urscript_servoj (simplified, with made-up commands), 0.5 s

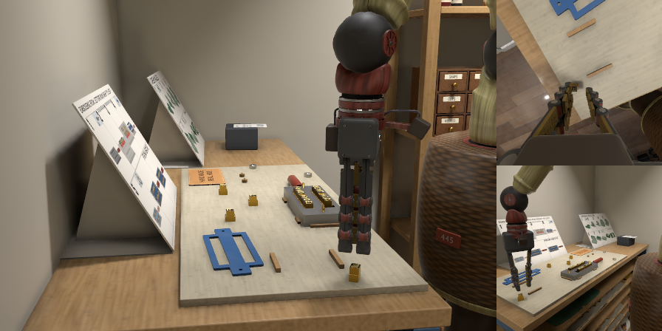R joints -15 17 34 89 -1 39 62, 577 140 918, 0 -1 -100, -73 -69 1, 26. Torso joints 240. Base. Camera 1088 714 1197, -48 -85 -22, -87 50 -1
servoj([-0.2533, 0.3007, 0.5952, 1.5606, -0.0171, 0.6868, 1.0817])
rq_move(204)
set_torso([0.240])
set_base([0.000, 0.000, 0.0000])

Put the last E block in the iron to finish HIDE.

servoj([-0.2615, 0.3215, 0.5976, 1.5431, -0.0055, 0.6722, 1.1646])
set_base([0.000, 0.000, 0.0002])
